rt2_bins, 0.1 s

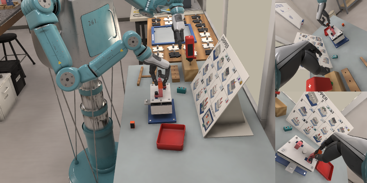R 455 -58 972, -2 -1 -100, 89 45 -2, 7, tips 14 30 125, 16 58 126, 7 45 63. L 393 242 1018, 0 0 -100, -64 77 0, 37, tips 15 -11 124, 15 -82 126, 6 -44 75. Base. Camera 1004 -1034 1599, -49 71 -51, 85 52 -9

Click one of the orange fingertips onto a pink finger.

0 127 128 127 128 128 132 255 128 128 128 128 128 128 128 128 128 128 128 128 128 128 128 157 128 128 128 128 128 128 128 128 128 128 128 128
